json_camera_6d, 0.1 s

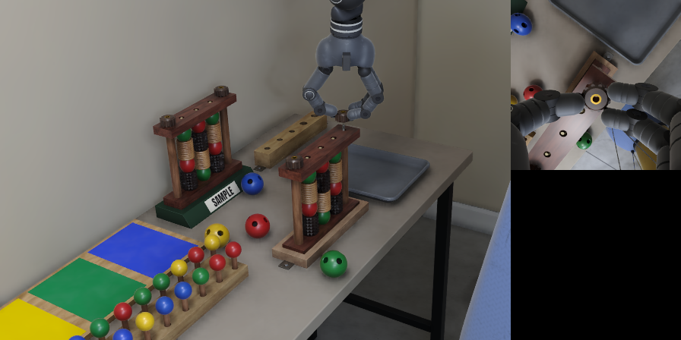R 176 -111 1509, 3 83 55, 100 0 -6, 20, tips 0 -23 159, 15 21 161, -15 17 160. Base. Camera 840, -7 -89 -46
{"arm": {"position": [0.176, -0.111, 1.509], "rotation": [0.053, -0.553, 0.832, 0.998, 0.001, -0.063], "gripper": 0.020, "thumb": [0.000, -0.023, 0.159], "index": [0.015, 0.021, 0.161], "middle": [-0.015, 0.017, 0.160]}, "base": [0.000, 0.000, 0.000]}

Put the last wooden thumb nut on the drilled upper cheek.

{"arm": {"position": [0.177, -0.105, 1.515], "rotation": [0.051, -0.573, 0.818, 0.998, 0.004, -0.060], "gripper": 0.006, "thumb": [0.000, -0.014, 0.154], "index": [0.015, 0.010, 0.156], "middle": [-0.015, 0.012, 0.158]}, "base": [0.000, 0.000, 0.000]}
